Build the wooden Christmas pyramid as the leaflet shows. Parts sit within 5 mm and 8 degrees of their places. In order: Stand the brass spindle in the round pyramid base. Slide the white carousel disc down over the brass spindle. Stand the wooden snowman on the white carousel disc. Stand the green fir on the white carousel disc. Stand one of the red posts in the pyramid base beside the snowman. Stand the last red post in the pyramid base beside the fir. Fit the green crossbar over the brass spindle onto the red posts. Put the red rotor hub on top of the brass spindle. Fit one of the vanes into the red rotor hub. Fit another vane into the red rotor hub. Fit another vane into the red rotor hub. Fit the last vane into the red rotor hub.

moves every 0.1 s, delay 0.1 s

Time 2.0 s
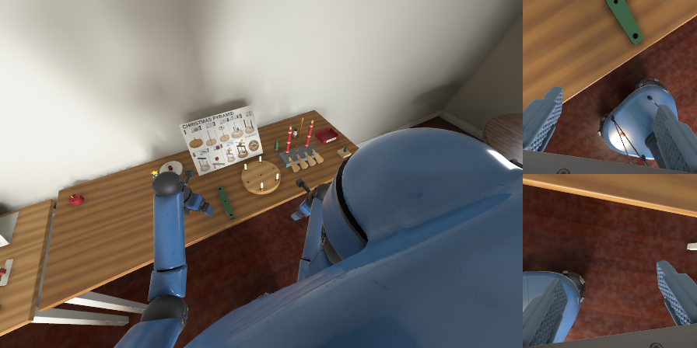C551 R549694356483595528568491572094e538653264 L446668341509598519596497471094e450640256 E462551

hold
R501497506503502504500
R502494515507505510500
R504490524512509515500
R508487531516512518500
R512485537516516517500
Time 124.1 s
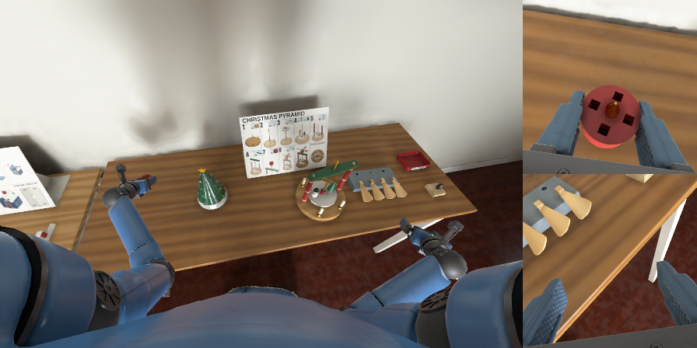C554 R653679317538564566587500450094e561653242 L377684376491564576599500512053e434648270 E503554

B480457524
B479455525
B478453526
B477452526
B477451526
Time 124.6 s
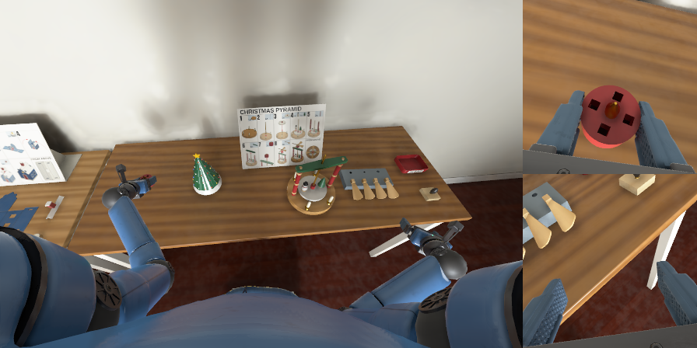C554 R653679317538564566587500450094e561653242 L377684376491564576599500512053e434648270 E503554

B476451527
B476451528
B477451527
B477451527
B477452527
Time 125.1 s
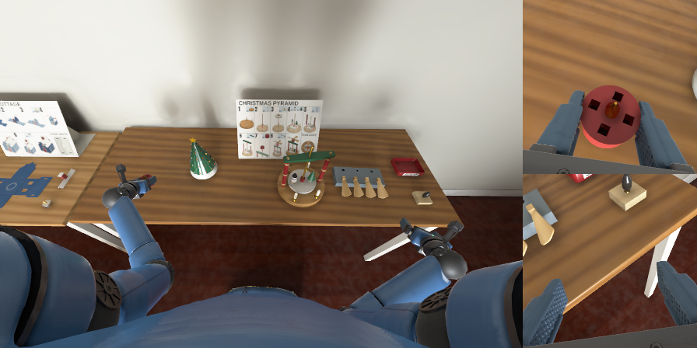C554 R653679317538564566587500450094e560653242 L377684376491564576599500512053e434648270 E503554

B478453526
B479454525
B479456524
B480459523
B481461522
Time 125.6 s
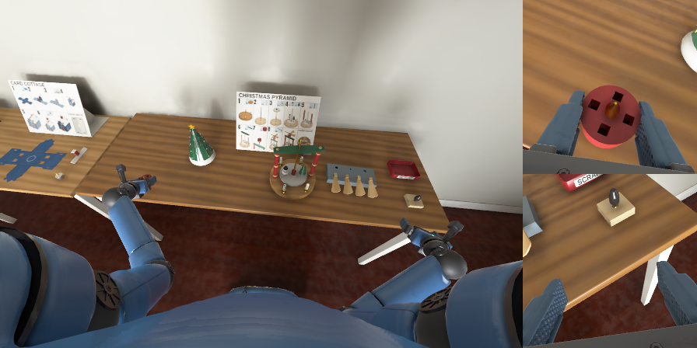C554 R653679317538564566587500450094e560653242 L377684376491564576599500512053e433648270 E503554

B482463520
B483466519
B485470517
B487473515
B489476513
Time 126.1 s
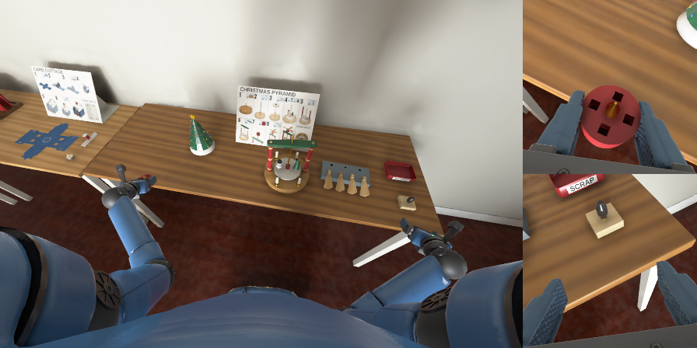C554 R653679317538564566587500450094e560653242 L376684376491564576599500512053e433648270 E503554

B490479512
B492483509
B494487507
B495492505
B497496503
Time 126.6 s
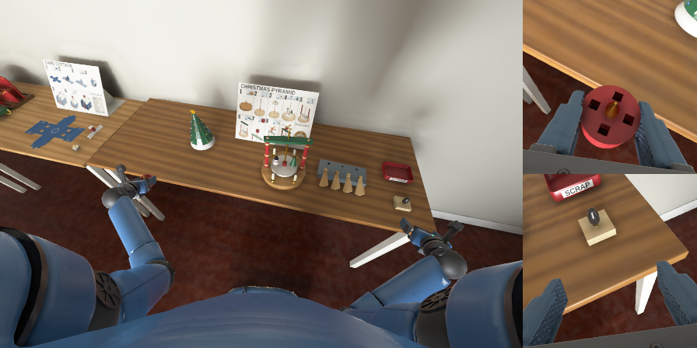C554 R653679317538564566587500450094e560653242 L376684376491564576599500512053e433648270 E503554

hold
hold
hold
hold
hold
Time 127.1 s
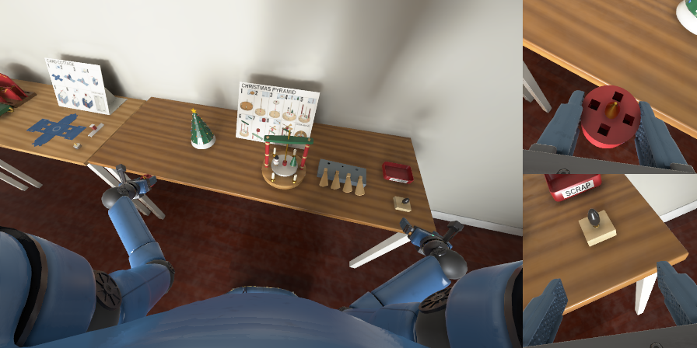C554 R653679317538564566587500450094e561653242 L377684376491564576599500512053e434648270 E503554

hold
hold
hold
hold
L515494503500504500500
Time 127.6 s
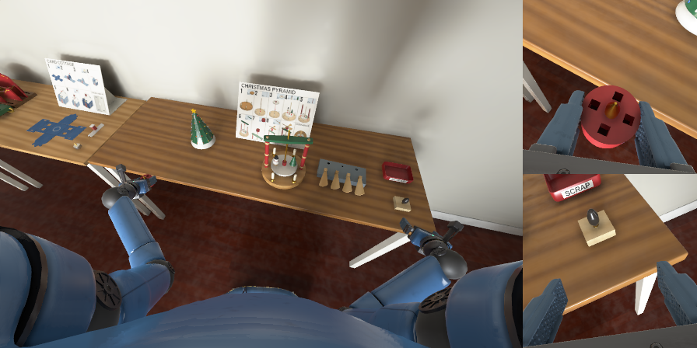C554 R653679317538564566587500450094e560653242 L377684376491564576599500512053e434648270 E503554

L531487507500509500500
L543484509500512500500
L549482511500513500500
L551481512501513500500
L551480512501513499500
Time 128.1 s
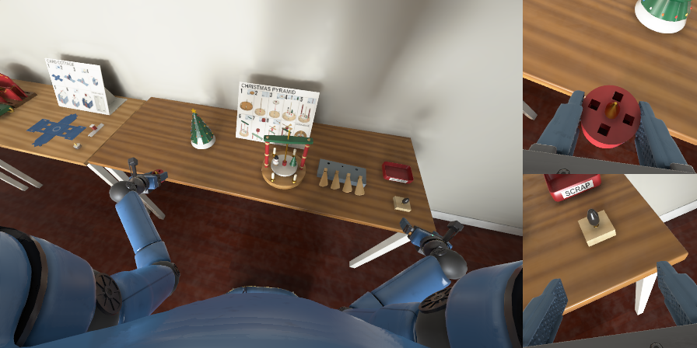C554 R653679317538564566587500450094e560653242 L394678379503564576600501496053e437649269 E503554

L550480512500513499500
L549478512500513500500
L548477512501513500500
L548476511501513499500
L548475511500513499500
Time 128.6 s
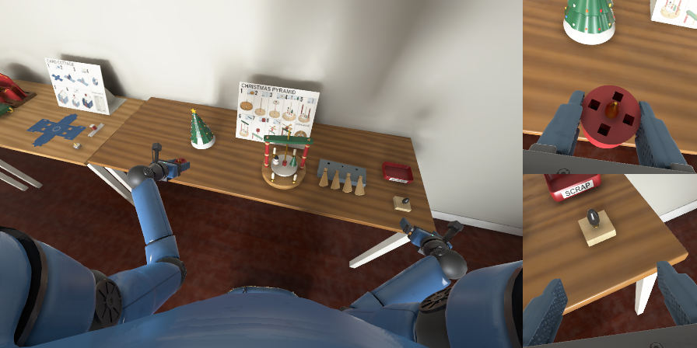C554 R653679317538564566587500450094e560653242 L422666386521564574596501472053e441649272 E503554

L548475511500513500500
L548475510501514500500
L548474510501514499500
L547474509500513499500
L547475509500513499500
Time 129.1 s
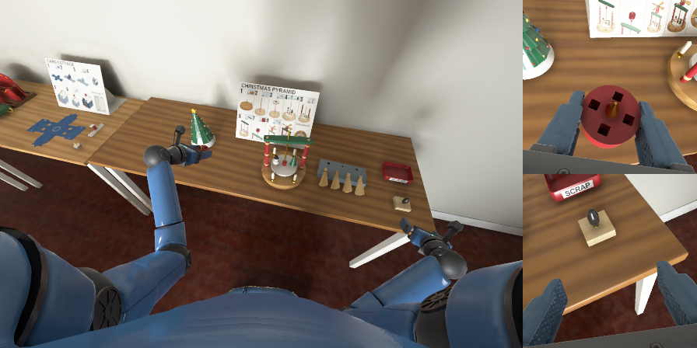C554 R653679317538564566587500450094e560653242 L448653392540563567586501448053e444646281 E503554

L548475509501514499500
L548476509501514500500
L549477508500514500500
L549478508500514500500
L549479508500515500500
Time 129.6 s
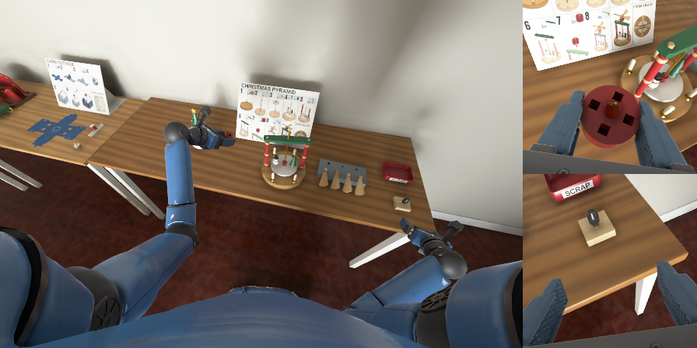C554 R653679317538564566587500450094e560653242 L475639397556563554569500428053e448640294 E503554

L550481507500515500500
L551483506500514500500
L551485506500514500500
L551486506500514500500
L551489506500514500500
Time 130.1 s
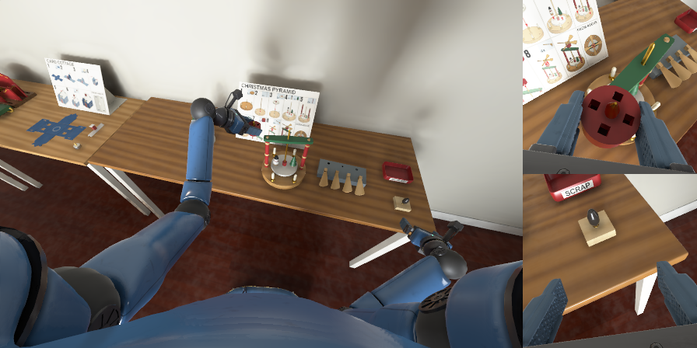C554 R653679317538564566587500450094e560653242 L504630401569563536547500412053e457629309 E503554

L552492506500514500500
L551495505500513501500
L544499504500511501500
L535502503500509500500
L520508501500505500500
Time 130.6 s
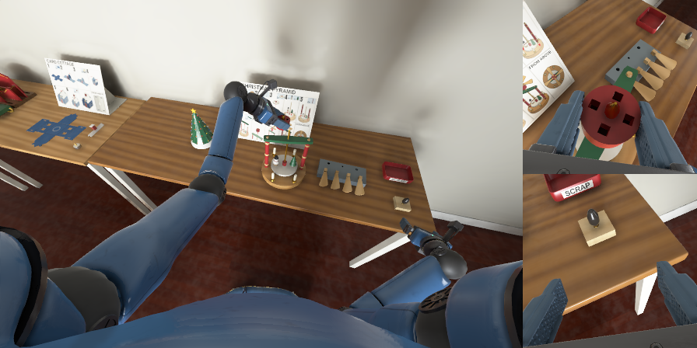C554 R653679317538565566587500450094e560653242 L531626404575564517523500403053e470614320 E503554

L506512500
L500508500
L499502500500500500500
hold
hold
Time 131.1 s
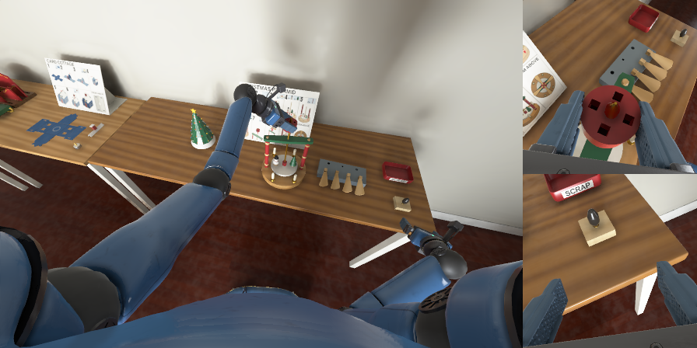C554 R653679317538564566587500450094e560653242 L537630404575564514518500402053e472611321 E503554

hold
L500500499
L500501497500501500500
L500503498
L500504499
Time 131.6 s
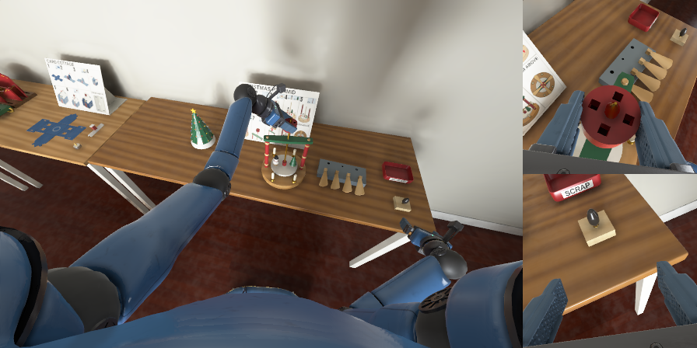C554 R653679317538564566587500450094e560653242 L537631404575564514518500402053e472612321 E503554

L500504500
L500505500
L500505500
L500505499
L500504499
